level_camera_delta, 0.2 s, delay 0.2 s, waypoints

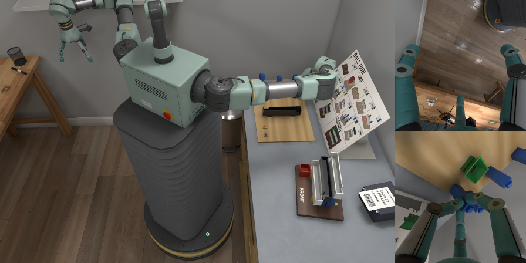R 450 1096 1192, -16 86 49, -25 -51 82, 10, tips 0 -2 145, 17 9 146, -16 9 146. L -641 891 1269, 0 100 0, 81 0 -58, 142, tips 0 82 147, 71 -41 147, -71 -41 147. Base. Camera 1170, -5 77 64, 100 7 0

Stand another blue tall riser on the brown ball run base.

R506480459498490498490t500506497i487495494m511495494 L500500500500500500500 B500501501
